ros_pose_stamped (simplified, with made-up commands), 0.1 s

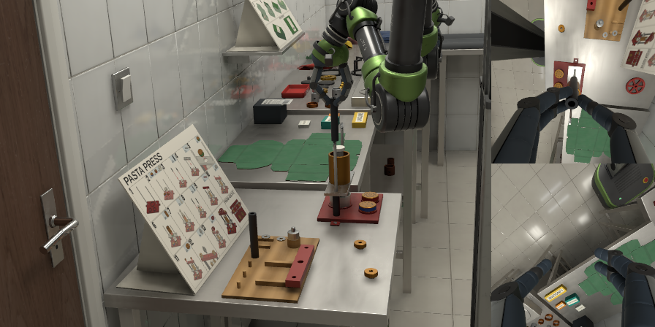R 62 -678 1110, 0 0 -100, 51 86 0, 64, tips 0 -41 145, 12 40 147, -12 40 147. L 286 -126 1106, -4 0 -100, 100 1 -4, 7, tips 0 14 144, 12 -9 146, -12 -12 146. Base. Camera 37 1556 1522, 26 -91 -32, -96 -26 -7
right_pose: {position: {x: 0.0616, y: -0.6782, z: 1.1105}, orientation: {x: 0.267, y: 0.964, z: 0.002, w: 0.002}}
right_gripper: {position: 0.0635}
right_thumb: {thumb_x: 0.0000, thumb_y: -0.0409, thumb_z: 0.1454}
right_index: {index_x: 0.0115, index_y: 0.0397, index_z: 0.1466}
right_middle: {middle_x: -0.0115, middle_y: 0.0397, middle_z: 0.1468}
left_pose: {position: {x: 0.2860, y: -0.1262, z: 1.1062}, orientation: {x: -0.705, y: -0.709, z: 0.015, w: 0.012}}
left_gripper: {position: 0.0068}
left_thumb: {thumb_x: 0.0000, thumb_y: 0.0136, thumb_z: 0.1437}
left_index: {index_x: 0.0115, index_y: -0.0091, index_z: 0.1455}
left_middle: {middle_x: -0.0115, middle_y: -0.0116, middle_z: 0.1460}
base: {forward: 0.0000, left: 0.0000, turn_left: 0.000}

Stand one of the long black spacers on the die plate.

right_pose: {position: {x: 0.0616, y: -0.6784, z: 1.1104}, orientation: {x: 0.267, y: 0.964, z: 0.002, w: 0.001}}
right_gripper: {position: 0.0636}
right_thumb: {thumb_x: 0.0000, thumb_y: -0.0410, thumb_z: 0.1455}
right_index: {index_x: 0.0115, index_y: 0.0403, index_z: 0.1467}
right_middle: {middle_x: -0.0115, middle_y: 0.0402, middle_z: 0.1468}
left_pose: {position: {x: 0.2859, y: -0.1262, z: 1.1028}, orientation: {x: -0.705, y: -0.709, z: 0.015, w: 0.012}}
left_gripper: {position: 0.0000}
left_thumb: {thumb_x: 0.0000, thumb_y: -0.0031, thumb_z: 0.1364}
left_index: {index_x: 0.0115, index_y: 0.0037, index_z: 0.1395}
left_middle: {middle_x: -0.0115, middle_y: 0.0053, middle_z: 0.1381}
base: {forward: -0.0002, left: 0.0000, turn_left: 0.000}
